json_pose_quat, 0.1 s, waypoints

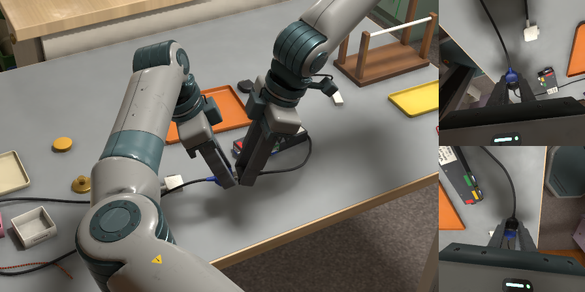R 464 -333 83, 26 18 -95, -55 83 0, 33. L 496 -313 84, -33 -22 -92, 55 -84 0, 33. Camera 183 463 860, 29 -70 -65, -92 -39 0
{"right": {"position": [0.464, -0.333, 0.083], "rotation": [0.153, -0.285, 0.945, 0.048], "gripper": 0.033}, "left": {"position": [0.496, -0.313, 0.084], "rotation": [0.058, 0.939, 0.279, -0.193], "gripper": 0.033}}

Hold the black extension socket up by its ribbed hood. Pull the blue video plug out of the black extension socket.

{"right": {"position": [0.461, -0.334, 0.081], "rotation": [0.150, -0.281, 0.947, 0.045], "gripper": 0.023}, "left": {"position": [0.514, -0.301, 0.083], "rotation": [0.058, 0.938, 0.281, -0.193], "gripper": 0.000}}
